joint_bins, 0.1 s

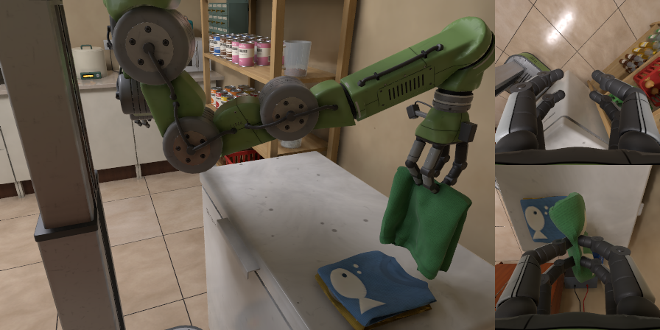R joints 19 18 79 19 113 156 92, 559 -364 249, 0 0 -100, 100 2 0, 1, tips 18 -10 144, 18 7 143, -18 9 144, -18 -9 144. L joints 84 -27 82 60 124 143 -95, 124 591 136, 1 9 -100, 71 71 7, 40, tips 18 28 147, 18 -28 147, -18 -28 147, -18 28 147. Torso joints 767. Base. Camera 3 -798 560, 33 85 -42, 93 -36 1

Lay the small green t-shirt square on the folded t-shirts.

128 129 124 130 129 127 130 0 128 128 128 128 128 128 128 128 128 128 128 128 128 128 128 128 128 128 128 81 128 128 128 128 128 128 128 128 128 128 128 128 128 128 128 128
